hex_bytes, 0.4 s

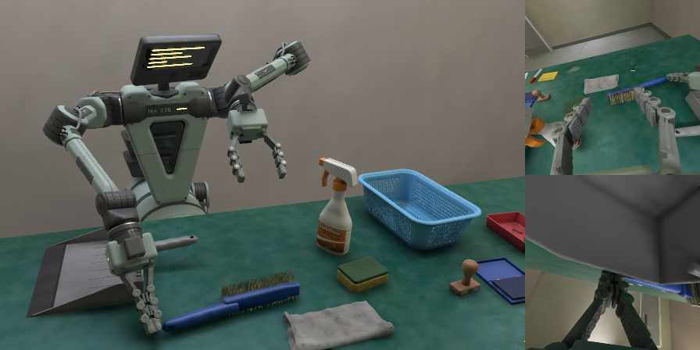R -175 568 616, 40 64 -65, 85 0 52, 0. L 12 376 868, 26 53 -81, -95 0 -31, 80. Camera 595, 2 40 92, 100 -4 0

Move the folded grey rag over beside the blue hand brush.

7BE7EE7A6800800800FFB8008008008008008004FC
